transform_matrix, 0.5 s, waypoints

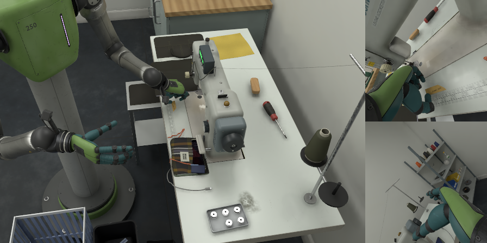R 558 -114 342, 39 92 -4, 92 -39 3, 96, tips 15 -12 123, 21 106 124, 4 106 125, -13 107 122, -28 104 102. L 377 349 16, -16 9 -98, -49 -87 0, 20, tips 16 -22 106, 17 -71 108, 6 -43 74, -10 -40 66, -21 -39 60. Camera 1101 -517 1127, -42 53 -74, 78 63 1
right matrix: -0.016 0.920 0.391 0.558 0.050 -0.390 0.919 -0.114 0.999 0.034 -0.039 0.342; gripper: 0.096; thumb: 0.015 -0.012 0.123; index: 0.021 0.106 0.124; middle: 0.004 0.106 0.125; ring: -0.013 0.107 0.122; little: -0.028 0.104 0.102
left matrix: 0.858 -0.487 -0.164 0.377 -0.479 -0.873 0.091 0.349 -0.187 0.001 -0.982 0.016; gripper: 0.020; thumb: 0.016 -0.022 0.106; index: 0.017 -0.071 0.108; middle: 0.006 -0.043 0.074; ring: -0.010 -0.040 0.066; little: -0.021 -0.039 0.060

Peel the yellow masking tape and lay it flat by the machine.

left matrix: 0.858 -0.487 -0.164 0.373 -0.478 -0.873 0.092 0.358 -0.188 -0.001 -0.982 0.014; thumb: 0.017 -0.022 0.106; middle: 0.006 -0.043 0.075; ring: -0.010 -0.040 0.067; little: -0.021 -0.040 0.060
